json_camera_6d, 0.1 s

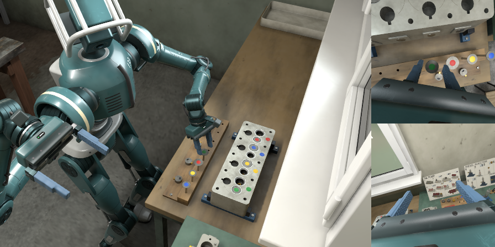R -203 93 679, 85 52 -10, -47 64 -61, 110. L 76 98 1347, 21 84 50, -73 47 -49, 49. Base. Camera 1142, 2 -70 -71
{"right": {"position": [-0.203, 0.093, 0.679], "rotation": [0.254, -0.566, -0.784, -0.470, 0.637, -0.612], "gripper": 0.110}, "left": {"position": [0.076, 0.098, 1.347], "rotation": [0.652, 0.259, -0.713, -0.728, 0.475, -0.494], "gripper": 0.049}, "base": [0.000, 0.000, 0.000]}

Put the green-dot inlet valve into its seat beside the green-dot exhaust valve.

{"right": {"position": [-0.203, 0.093, 0.679], "rotation": [0.254, -0.566, -0.784, -0.470, 0.637, -0.612], "gripper": 0.110}, "left": {"position": [0.076, 0.100, 1.350], "rotation": [0.652, 0.259, -0.712, -0.728, 0.475, -0.494], "gripper": 0.046}, "base": [0.000, 0.000, 0.000]}
